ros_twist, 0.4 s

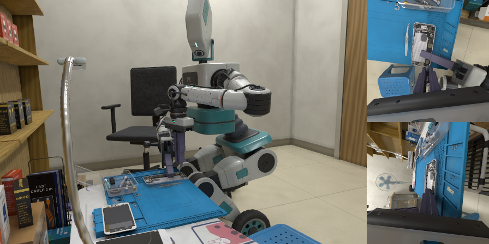R 356 325 18, 18 92 -34, -7 -34 -94, 0. L 310 304 65, 0 0 -100, 29 -96 0, 9. Camera 631 1286 373, -32 -93 -16, -94 33 -3

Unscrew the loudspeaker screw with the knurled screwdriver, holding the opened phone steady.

right_twist: {linear: {x: 0.000, y: 0.000, z: 0.000}, angular: {x: 0.00, y: 0.00, z: 0.00}}
right_gripper: {position: 0.000}
left_twist: {linear: {x: 0.000, y: 0.000, z: 0.000}, angular: {x: 0.00, y: 0.00, z: 1.27}}
left_gripper: {position: 0.000}
